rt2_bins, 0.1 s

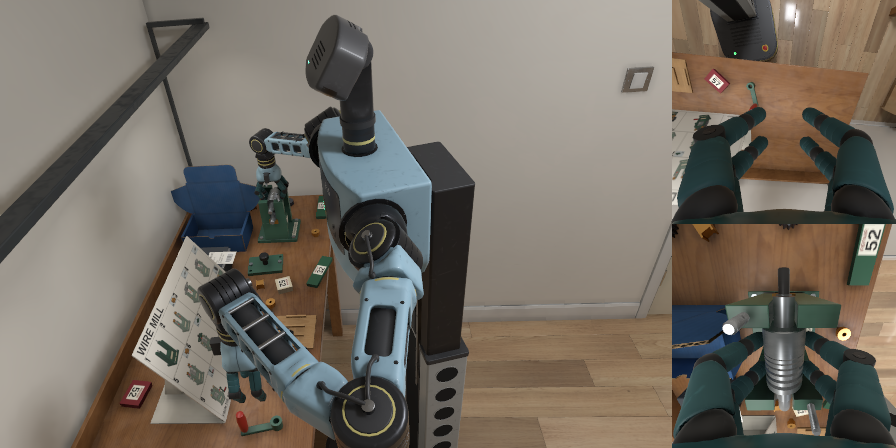R 227 -669 954, 0 -1 -100, -97 25 0, 36, tips 19 -26 130, 19 26 131, -19 26 131, -19 -26 131. L 330 234 1141, -1 1 -100, 16 99 0, 37, tips 19 27 131, 19 -26 131, -19 -26 131, -19 26 131. Base. Camera 233 823 1897, -12 -80 -59, -98 20 -8

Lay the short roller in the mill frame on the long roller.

0 128 128 128 128 128 128 182 128 122 130 128 139 132 128 139 132 128 117 132 128 128 128 128 128 128 170 128 128 128 128 128 128 128 128 128 128 128 128 128 128 128
